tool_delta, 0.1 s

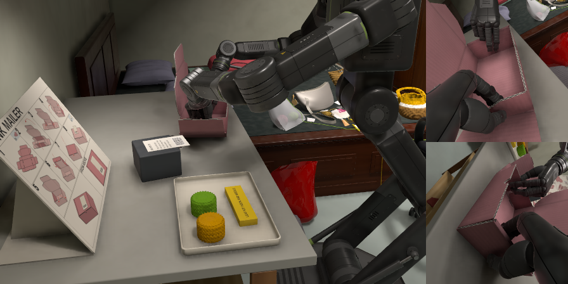R -30 503 1497, -41 91 -4, -4 -6 -100, 7, tips 16 36 124, 23 57 124, 6 58 124, -10 43 54, -22 42 51. L -28 495 1278, 18 98 12, 20 9 -98, 0, tips 16 -39 124, 24 -51 126, 7 -53 125, -10 -43 56, -22 -42 51. Base. Camera 1333, -1 40 92, 100 3 0

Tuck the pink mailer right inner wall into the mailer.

R511498517500504500493t500504499i500501500m501501500r500500502l500500500 L501502506499502499500t505487496i499503499m499508496l501501501
